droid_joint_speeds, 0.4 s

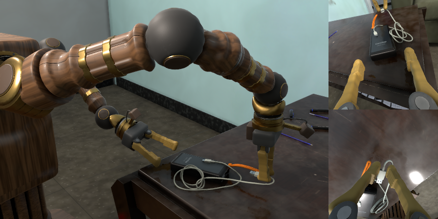R joints 147 63 -1 84 -62 -58 -105, 398 -591 64, 1 -4 -100, -99 -17 0, 14. L joints 88 -14 55 83 144 -21 -44, 373 -303 35, 17 -92 -35, -98 -18 0, 88. Torso joints 20. Camera -302 -867 518, 71 59 -37, 63 -78 -3

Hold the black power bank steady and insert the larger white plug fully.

[-0.06, -0.07, 0.02, 0.19, -0.02, 0.15, 0.17, 1.00, -0.18, -0.15, 0.05, -0.36, -0.14, 0.16, 0.06, 0.12, 0.000]
